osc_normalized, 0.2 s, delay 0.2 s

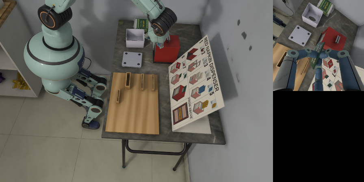R 459 -47 235, -3 56 -83, 100 1 -2, 2, tips 0 -10 132, 7 5 132, -6 5 132. Base. Camera 373 -838 901, 1 57 -82, 100 5 4

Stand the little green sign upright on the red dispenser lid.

[0.177, 0.224, -0.013, 0.000, 0.000, 0.000, 1.00, 0.000, 0.000, 0.000, 0.000, 0.000, 0.000, 0.000, 0.000, 0.000, 0.000, 0.000, 0.000]
